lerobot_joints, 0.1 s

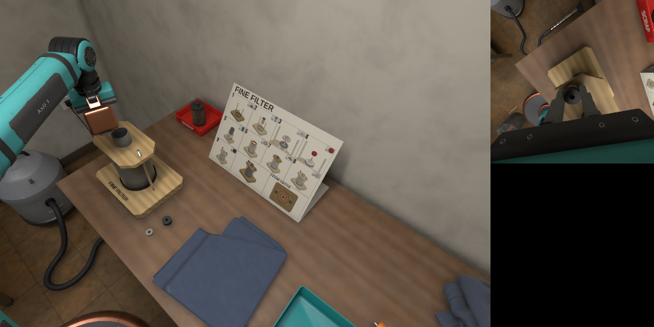R joints -26 3 86 0 90 144, 629 275 1054, 0 0 -100, 88 -48 0, 29. Base. Camera 281 -432 1654, 56 33 -76, 52 -85 1
{"j1.pos": -25.7, "j2.pos": 3.4, "j3.pos": 86.2, "j4.pos": 0.1, "j5.pos": 90.2, "j6.pos": 144.5, "grip.pos": 26, "forward.pos": 0.0, "left.pos": 0.0, "turn_left.pos": 0.0}

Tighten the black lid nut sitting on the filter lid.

{"j1.pos": -25.5, "j2.pos": 3.4, "j3.pos": 86.1, "j4.pos": 0.0, "j5.pos": 90.3, "j6.pos": 144.4, "grip.pos": 0, "forward.pos": 0.0, "left.pos": -0.2, "turn_left.pos": 0.0}
